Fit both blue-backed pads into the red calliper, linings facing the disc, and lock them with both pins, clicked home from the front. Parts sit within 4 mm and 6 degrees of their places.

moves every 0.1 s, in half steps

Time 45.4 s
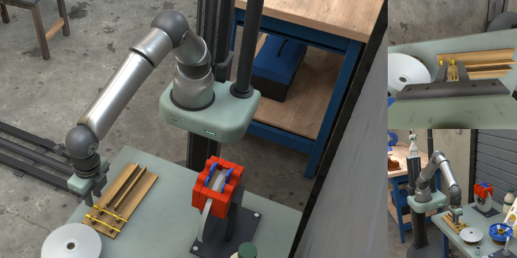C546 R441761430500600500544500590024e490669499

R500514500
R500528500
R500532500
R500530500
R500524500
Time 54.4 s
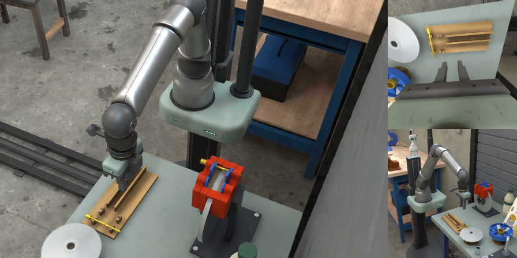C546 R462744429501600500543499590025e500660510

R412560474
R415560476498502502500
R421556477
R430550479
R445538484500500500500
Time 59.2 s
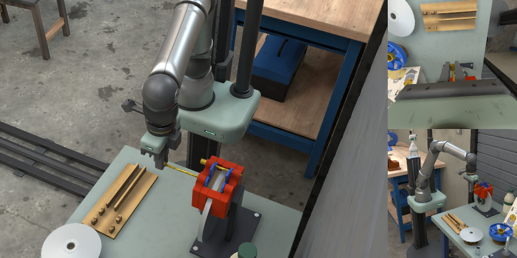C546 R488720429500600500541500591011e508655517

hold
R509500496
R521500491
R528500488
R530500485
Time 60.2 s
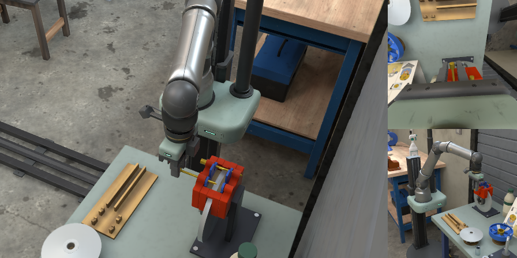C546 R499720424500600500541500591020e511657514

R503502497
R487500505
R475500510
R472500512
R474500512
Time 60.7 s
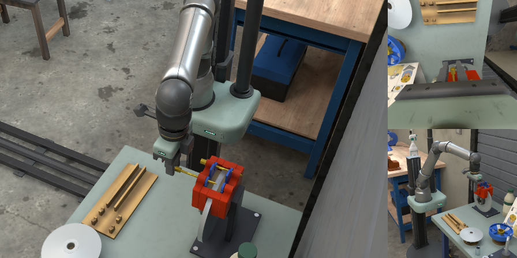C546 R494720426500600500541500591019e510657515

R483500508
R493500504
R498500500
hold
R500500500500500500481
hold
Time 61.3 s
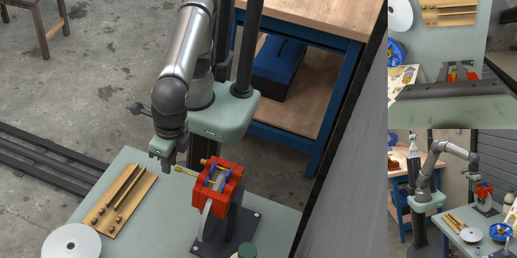C546 R492720427500600500541500591016e509656516

R500500500
hold
R505500497
R517500492
R525500490
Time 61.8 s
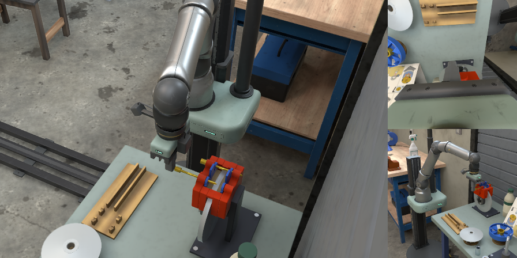C546 R494720426500600500541500591000e510656515

R526500488
R536500486
R545500482
R547500481
R545500482
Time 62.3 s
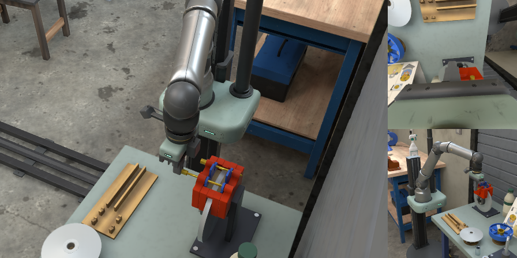C546 R499720424498600501542500591000e511658513

R543500482
R539500483
R536500486
R534500486
R530500487
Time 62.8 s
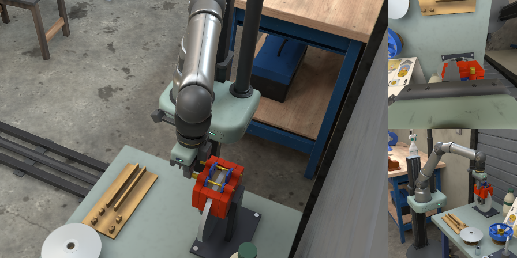C546 R504720421498600501541500591000e513659511

hold
hold
R504500499
R485494505497500495540
R470470513497500497540
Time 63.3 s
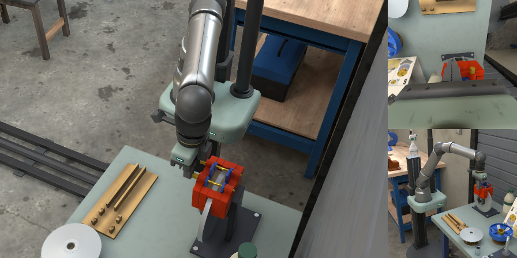C546 R504719421499600500541500591016e513658511

R459444517500500498540
R463426516500500498530
R468420513
R476434511
R483458508
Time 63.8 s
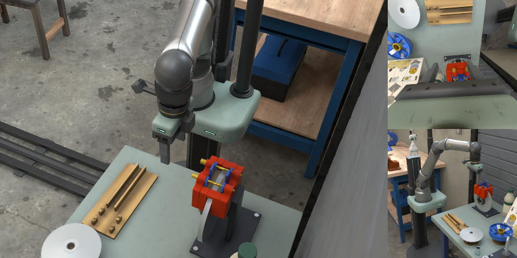C546 R494701426500600500541500591070e509657514

R493482504
hold
R500500500
hold
hold
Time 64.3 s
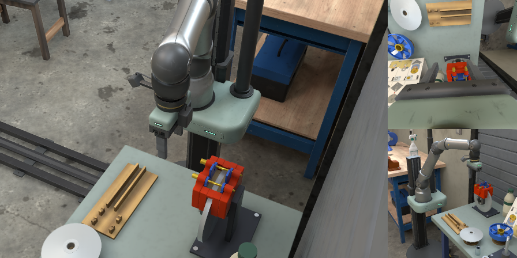C546 R493699426500600500541500591070e508657514

hold
hold
hold
hold
hold
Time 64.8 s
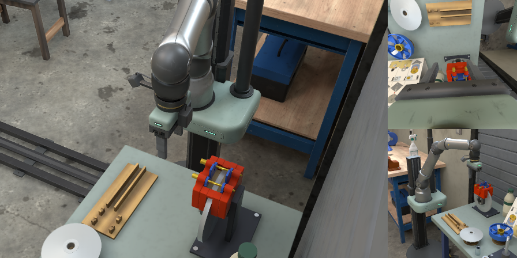C546 R493699426500600500541500591070e508657514

done
